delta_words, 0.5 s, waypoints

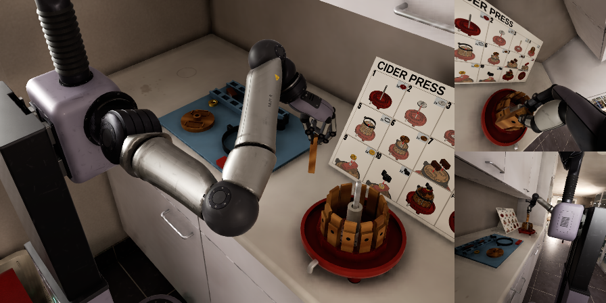R 141 613 794, 1 100 4, 94 1 -34, 4, tips 12 30 104, 20 44 106, 5 47 105, -9 36 47. Base. Camera 868, -4 63 78, 100 7 0

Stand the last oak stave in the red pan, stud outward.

R right 21 down 65 near 52 tipnear 1 cw 6 close 4t502512496i498493498m500495498r500500501 B500500500
